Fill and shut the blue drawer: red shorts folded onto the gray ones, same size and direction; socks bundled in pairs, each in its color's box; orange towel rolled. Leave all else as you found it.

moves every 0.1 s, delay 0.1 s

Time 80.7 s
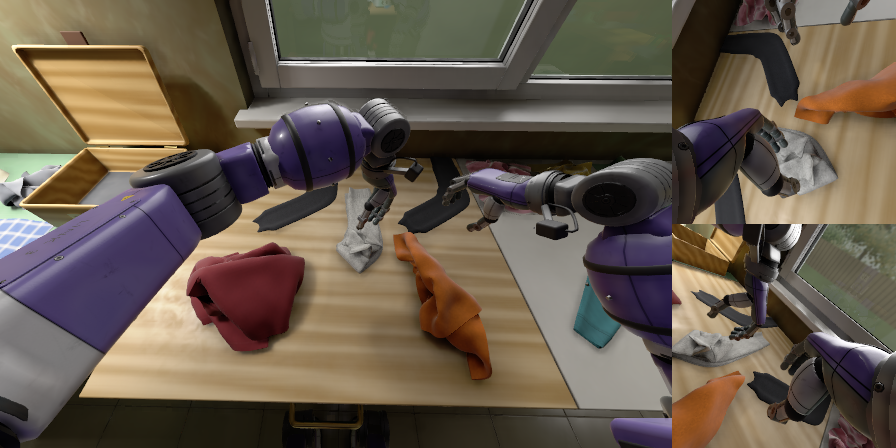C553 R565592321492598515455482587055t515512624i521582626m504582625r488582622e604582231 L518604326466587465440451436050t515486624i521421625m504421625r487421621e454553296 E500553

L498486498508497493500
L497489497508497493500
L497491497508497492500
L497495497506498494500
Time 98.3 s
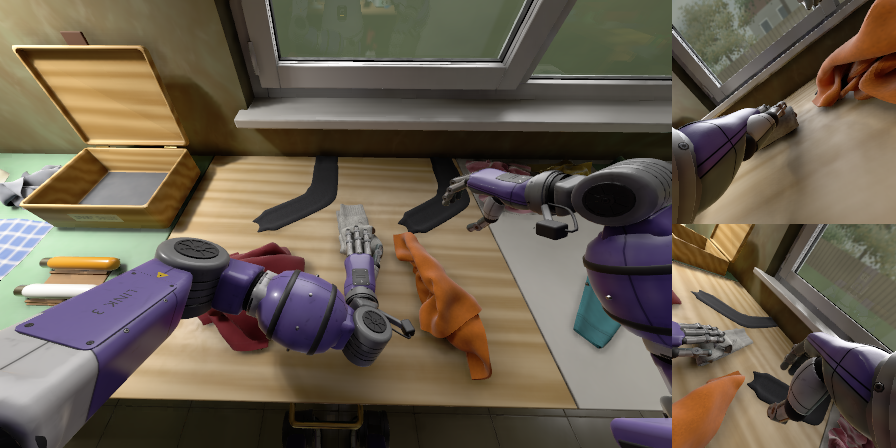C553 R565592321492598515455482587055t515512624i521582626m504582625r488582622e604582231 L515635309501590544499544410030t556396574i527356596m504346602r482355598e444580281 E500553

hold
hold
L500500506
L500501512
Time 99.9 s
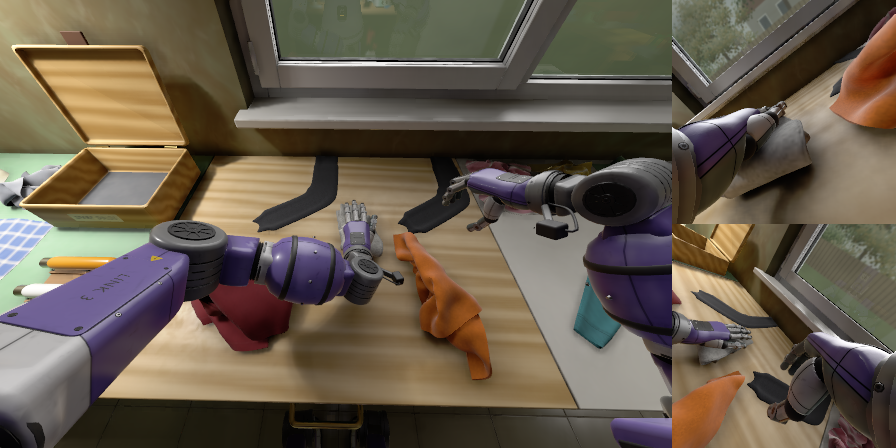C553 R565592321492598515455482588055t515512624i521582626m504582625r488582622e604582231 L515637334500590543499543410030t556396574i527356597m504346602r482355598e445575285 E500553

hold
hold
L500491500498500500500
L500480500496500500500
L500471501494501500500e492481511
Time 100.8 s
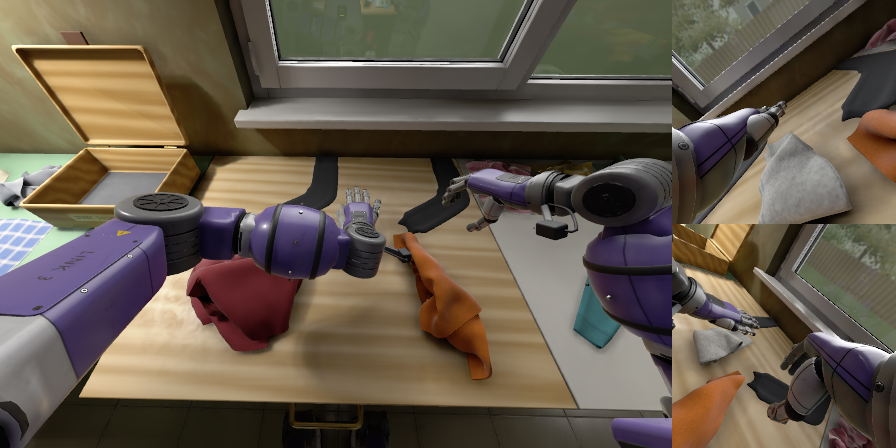C553 R565592321492598515455483587055t515512624i521582626m504582625r488582622e604582231 L515620332501596530496530405030t556396574i527356597m504346602r482355598e440565290 E500553

L497470480489504501500e489482505
L498476481491504500500e491486504
L498484486494502500500
L499492491496501501500
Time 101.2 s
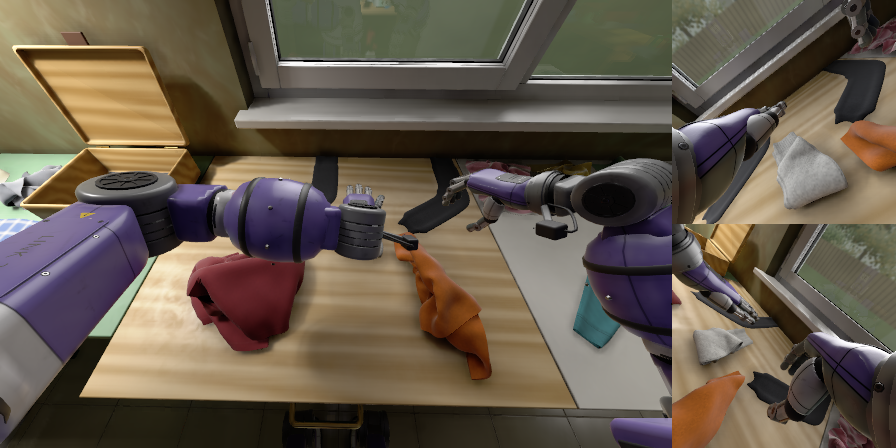C553 R565592321492598515455483587055t515512624i521582626m504582625r488582622e604582231 L514609324502599516491516402030t556396574i527356597m504346602r482355598e435558293 E500553

hold
L500500500
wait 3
Lt503501501i500502502m500501501
Lt518518511i498510510m500507506r500502502
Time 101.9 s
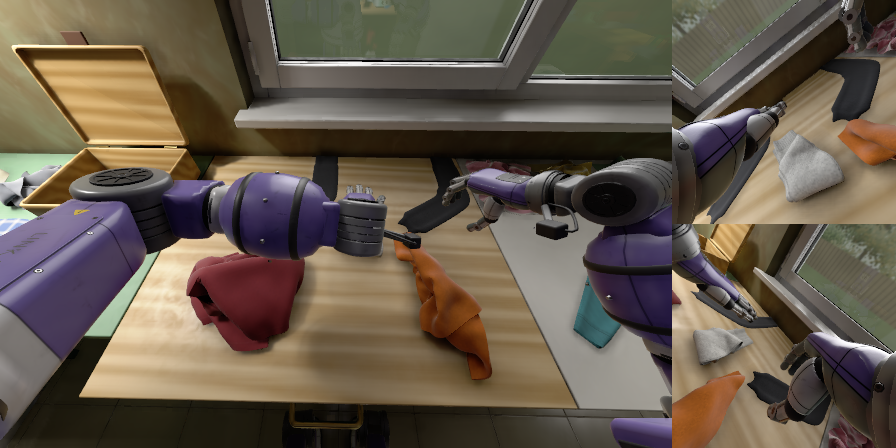C553 R565592321492598515455482587055t515512624i521582626m504582625r488582622e604582231 L514607323501599514490514401030t556396574i527356597m504346602r482355598e435557293 E500553

Lt521547530i496522519m500519515r502511510
Lt499574544i495530522m500531518r503521517
Lt456588539i497521514m500531515r504525517
Lt446568520i498516508m500526508r503518510
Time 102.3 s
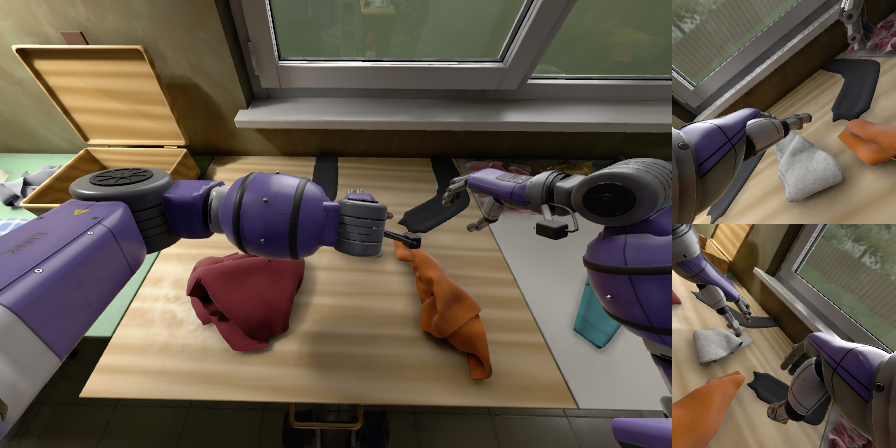C553 R565592321492598515455482587055t515512624i521582626m504582625r488582622e604582231 L514607323501599514490514401054t576442604i523378616m504367617r484367608e435557293 E500553

Lt457539503m500515503r502516507
Lt480517497r501511504
Lt491507498
L500502499t496494500i500506501m500506500r500508501
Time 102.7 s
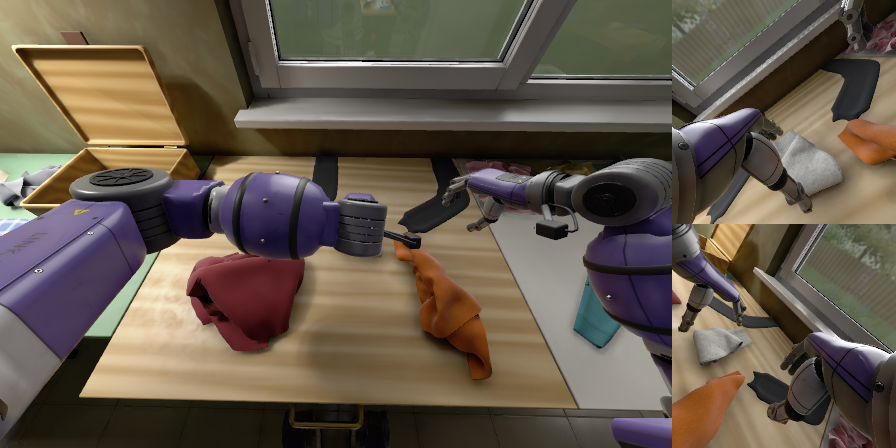C553 R565592321492598515455482587055t515512624i521582626m504582625r488582622e604582231 L514607323501599514490514401096t519510624i521394624m504393625r487391621e435557293 E500553

L500506496501501499500t498489501i500511501m500512500r500512500
L501511494502502499500t499488501i500512501m500512500r500511500
L501515494502502500500t499488500i500512500m500512500r500511500
L501517495502502500500t500489500i500512500m500512500r500512500
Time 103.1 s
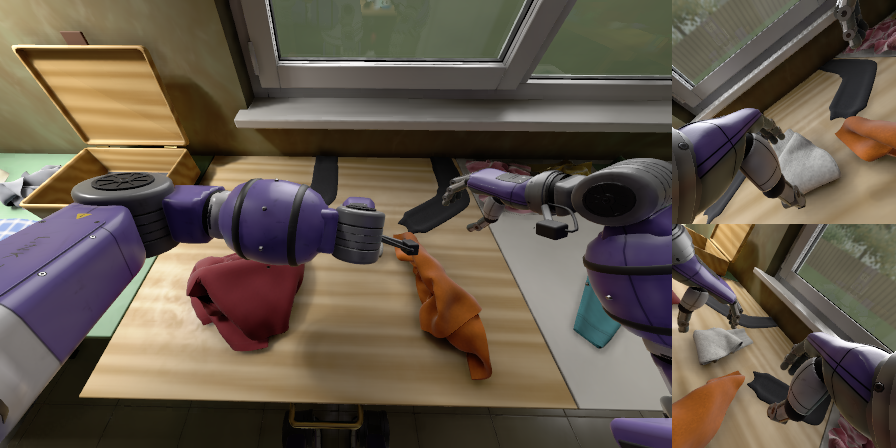C553 R565592321492598515455482587055t515512624i521582626m504582625r488582622e604582231 L514610321502599515489515402081t515501625i521405625m504404625r488404622e434559292 E500553

L500518497t500489500i500511500m500512500r500511500
L500516499t500488500i500512500m500512500r500512500e501506497
L500513500t500490500i500511500m500512500r500512500e501503499
L500508500t500492500i500505500m500505500r500505500
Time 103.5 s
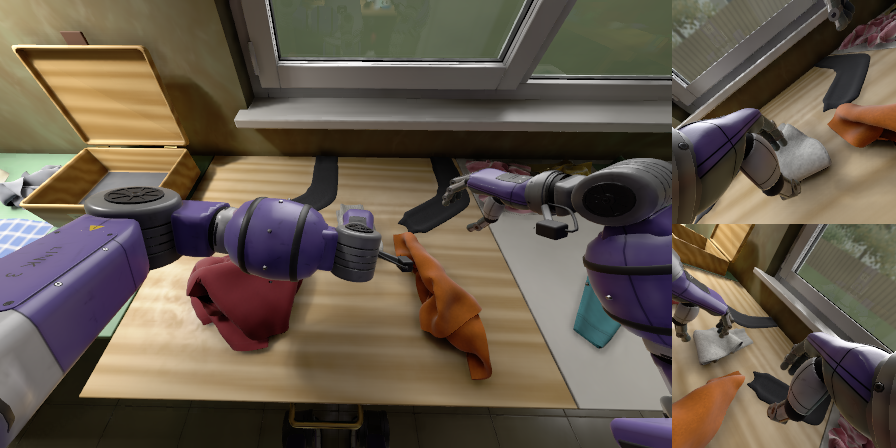C553 R565592321492598515455482587055t515512624i521582626m504582625r488582622e604582231 L514617320502599517487517402051t515486625i521420626m504420625r488418622e435562291 E500553

L500504500t500498500i500503500m500504500r500504500
Lt500501500m500501500r500504500
Lt500496499i500505499m500503500r500508500
Lt500498500i500501500m500501500r500501500
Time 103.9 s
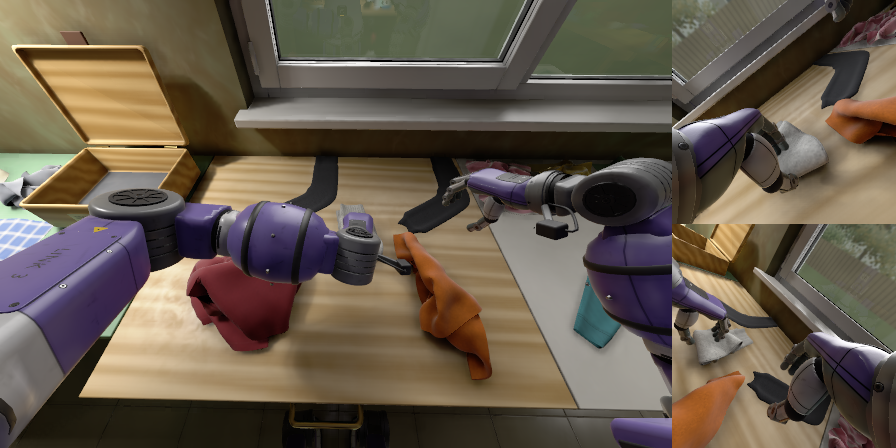C553 R565592321492598515455482587055t515512624i521582626m504582625r488582622e604582231 L514619320502599517487517402039t515481625i521427626m504427625r488427622e435563291 E500553

Lt500496500i500502500m500501500r500504500
Lt500501500i500498500r500497500
Lt500501500
hold
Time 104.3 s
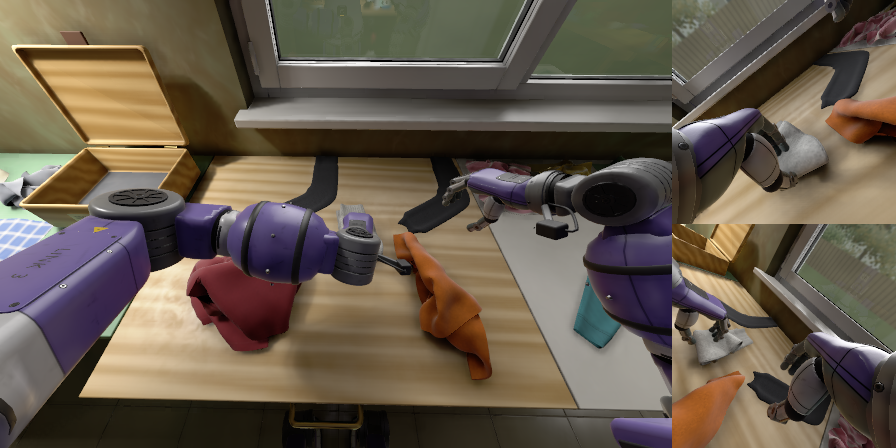C553 R565592321492598515455482587055t515512624i521582626m504582625r488582622e604582231 L514619320502599517487517402034t515477624i521429625m504428625r488431622e435563291 E500553

Lm500499500
hold
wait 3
L500506500
L500512500
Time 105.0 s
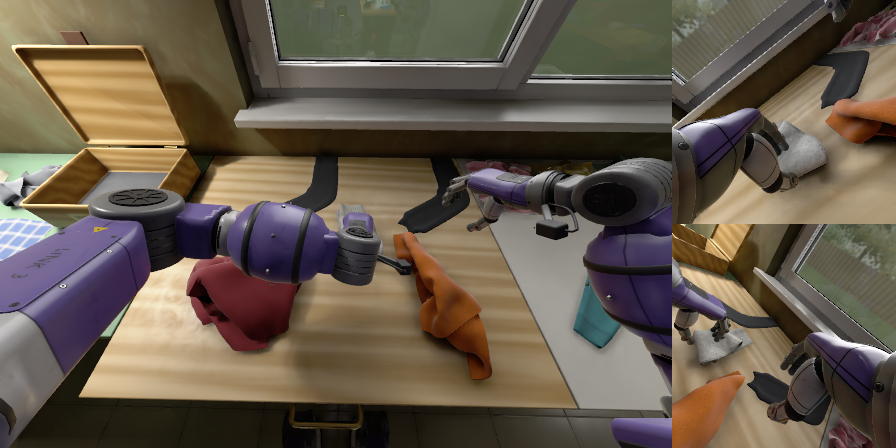C553 R565592321492598515455482587055t515512624i521582626m504582625r488582622e604582231 L514619320502599517487517402036t515479624i521427625m504427625r488427622e435563291 E500553

L500514499
L500513500
L500509500
hold
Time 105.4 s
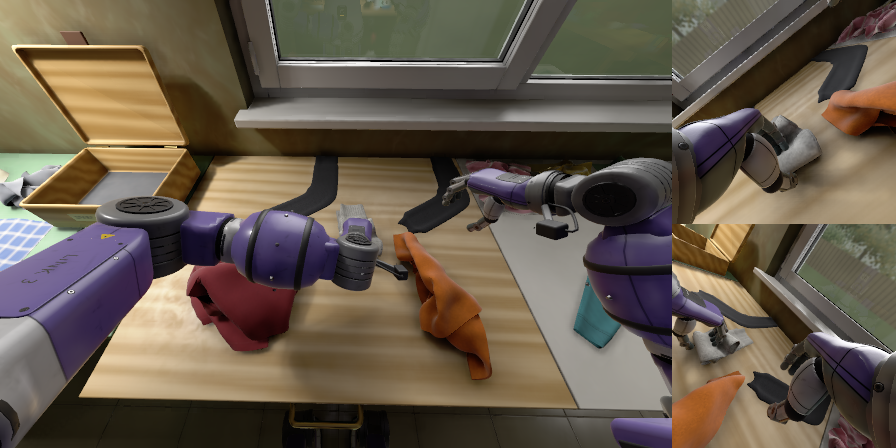C553 R565592321492598515455482587055t515512624i521582626m504582625r488582622e604582231 L514625320502599517487517402036t515479624i521428625m504427625r488427622e435566289 E500553

Li501500501
Lm499500501
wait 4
Li500499500
Lt500495500i500506500m500505500r500506500
hold
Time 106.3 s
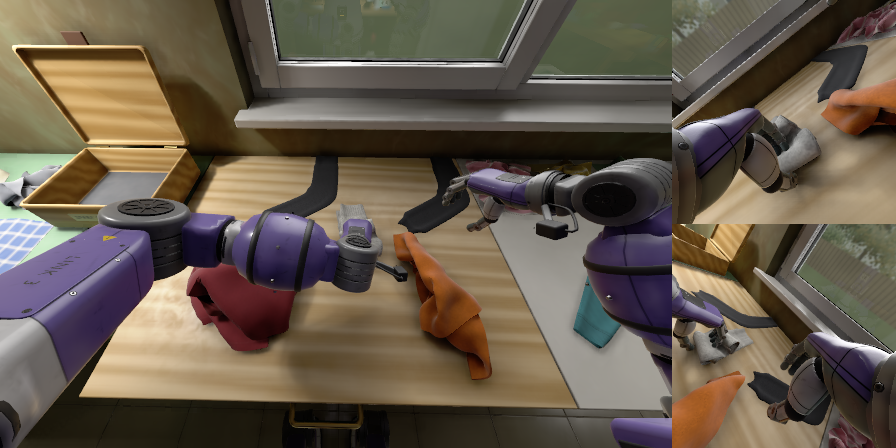C553 R565592321492598515455482587055t515512624i521582626m504582625r488582622e604582231 L514625320503598518487518402035t515478624i521428625m504428625r488428622e435566289 E500553

Lt500495500i500506500m500505500r500506500
Lt500496500i500507500m500505500r500506500
Lt500496500i500507500m500505500r500506500
Lt500495500i500508499m500505500r500506500
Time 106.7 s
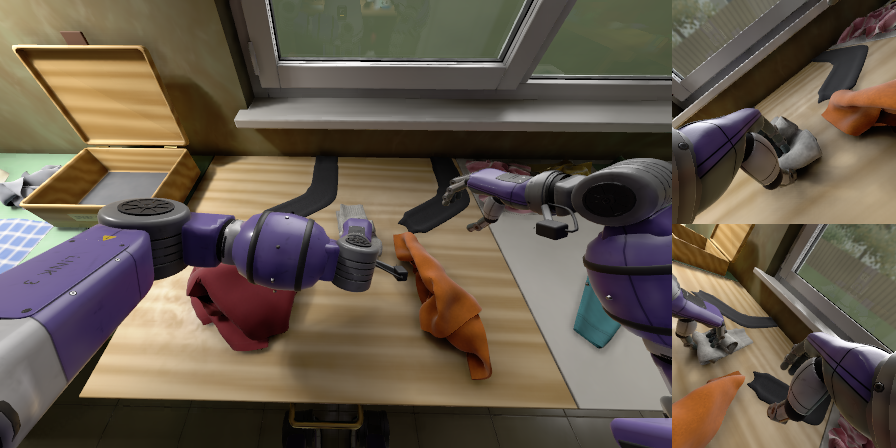C553 R565592321492598515455482587055t515512624i521582626m504582625r488582622e604582231 L514625320503598518487518403024t515473625i521434626m504433625r488436622e435566289 E500553

Lt500495500i500503499m500506500r500506500
Lt500495500m500506500r500506499
Lt500494499m500506499r500506499
Lt500493499m500501499r500506500
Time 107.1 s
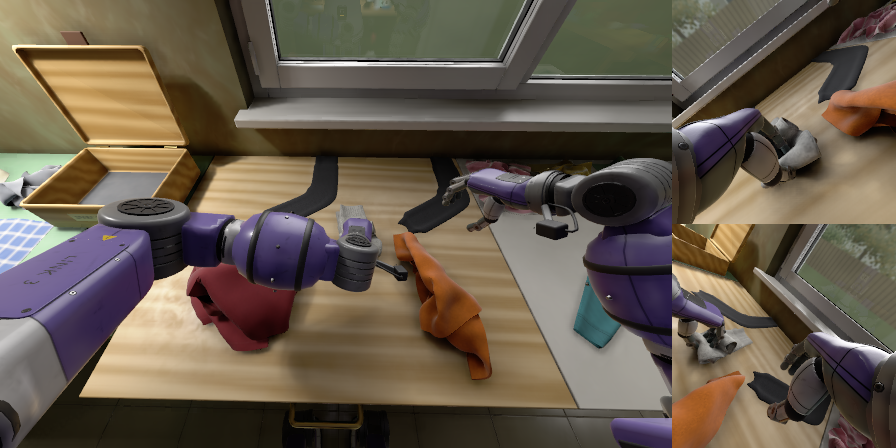C553 R565592321492598515455482587055t515512624i521582626m504582625r488582622e604582231 L514624320503598518487518403018t515469625i521435626m504437626r488443622e435566289 E500553

Lr500505500
Lt500494500r500505500
Lt501494500r500506499
Lt501493499
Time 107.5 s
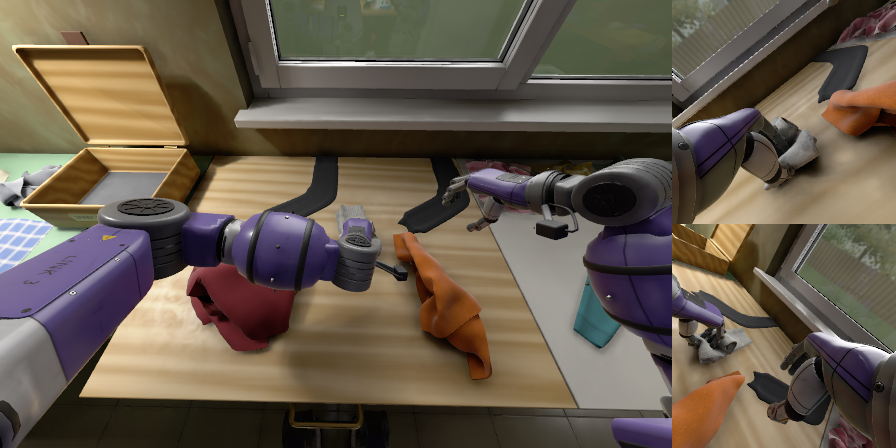C553 R565592321492598515455482587055t515512624i521582626m504582625r488582622e604582231 L514625320503598518487518403016t514466625i521435626m504436625r487448622e435566289 E500553

Lt501490497i500507498m500503499r500493499
Lt502479492i500514496m500507498r500493500
Lt504470486i499520494m501510497
Lt504471485i499520493m501511496
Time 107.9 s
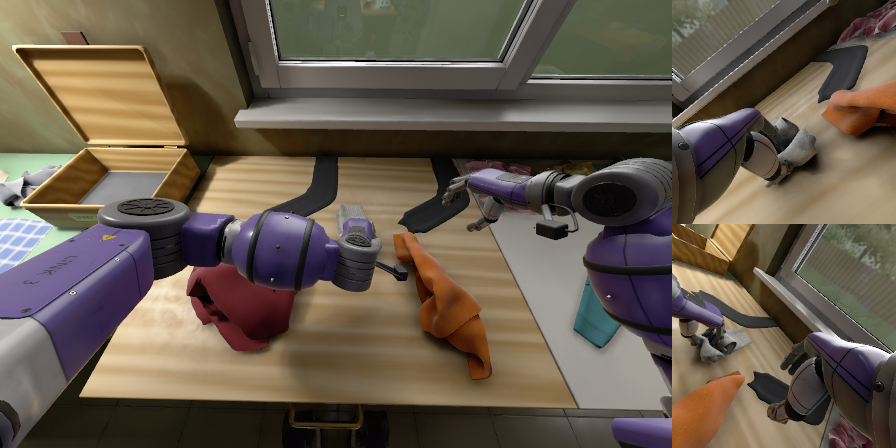C553 R565592321492598516455482587055t515512624i521582626m504582625r488582622e604582231 L514624320503598518487518403008t515459624i521436626m504436625r487445622e435566289 E500553

Lt504473486
Lm500510496
Lt504474487
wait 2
L499500497497499501500
L499495496494499501500
L500490497492498501500e501491505
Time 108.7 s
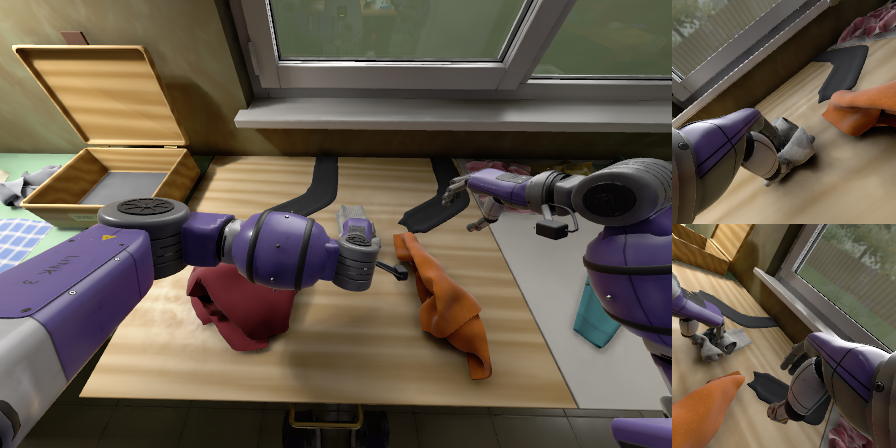C553 R565592321492598515455482587055t515512624i521582626m504582625r488582622e604582231 L514624320502599517488517402006t515458623i521436626m504437625r487444622e435566289 E500553

L501487498492498501500e502489506
L501485501492498500500e502489505
L500485504491498501500
L500486508491498501500
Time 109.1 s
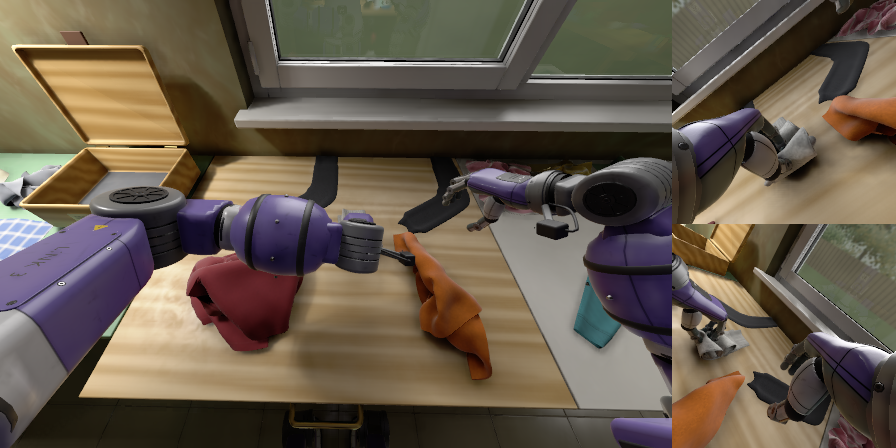C553 R565592321492598516455482587055t515512624i521582626m504582625r488582622e604582231 L514619319501600506490506401005t515458623i521437626m504438625r487444622e436562291 E500553

L501488509491498500500
L500492511491498501500
L500495512491498501500
L500498514491498501500
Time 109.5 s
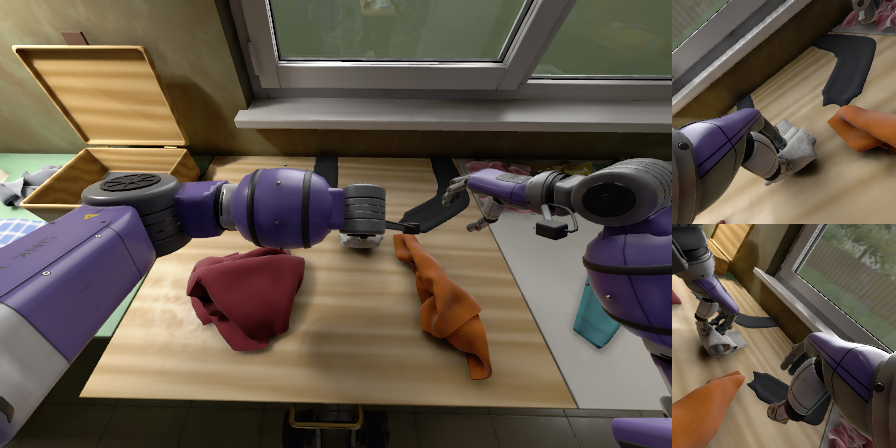C553 R565592321492598515455482587055t515512624i521582626m504582625r488582622e604582231 L514614322499600492493492401005t515458623i521437626m504438625r487444622e437558293 E500553

L500500514492499500500
L500500516492499500500
L500500517492498500500
L499500516492498500500
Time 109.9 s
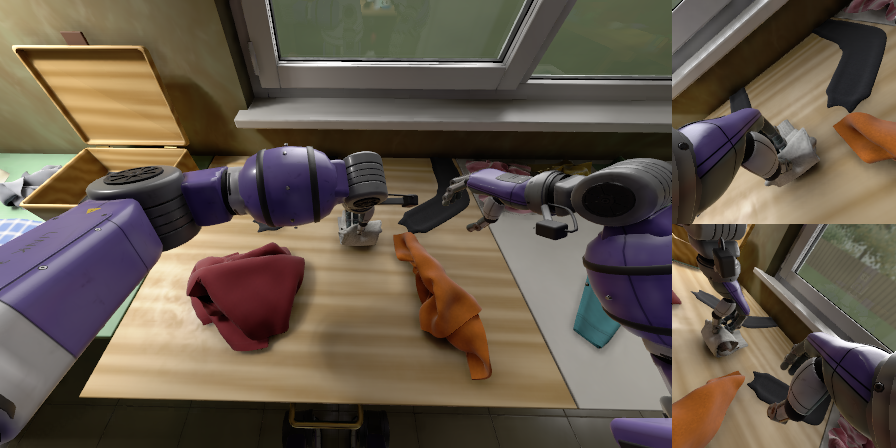C553 R565592321492598515455483587055t515512624i521582626m504582625r488582622e604582231 L514614328499598479495479402005t515458623i521437626m504438625r487444622e440557294 E500553

L499500516492499500500
L499503516491499500500e512494503
L500506514491499500500
L499509513492499500500
